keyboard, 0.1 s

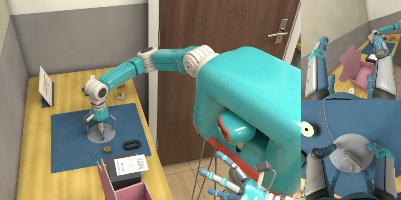R -211 970 1012, -1 100 0, -23 0 97, 90, tips 0 -52 123, 51 0 123, 0 52 123, -51 0 123. L 134 614 461, -86 7 51, 44 -42 80, 126, tips 0 73 123, 73 0 123, 0 -73 123, -73 0 123. Base. Camera 996, 0 62 78, 100 0 0

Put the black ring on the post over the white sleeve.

R> d1 r13 s1 x1
